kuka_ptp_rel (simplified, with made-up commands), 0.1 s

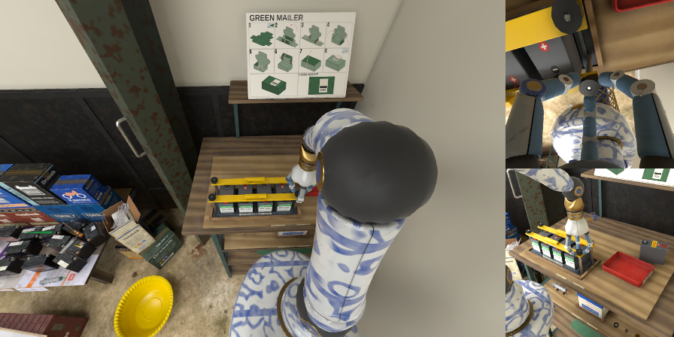R joints -47 9 -57 124 9 52 118, 396 -37 991, -1 0 -100, -69 -72 1, 28, tips 0 -22 146, 19 10 146, -20 11 147. Torso joints 526. Base. Camera 19 148 1549, 67 -3 -74, -4 -100 0

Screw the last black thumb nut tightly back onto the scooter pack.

PTP_REL {A1 1.89, A2 -0.45, A3 2.03, A4 -0.08, A5 -0.59, A6 0.20, A7 -11.89}
GRIP(31.5)
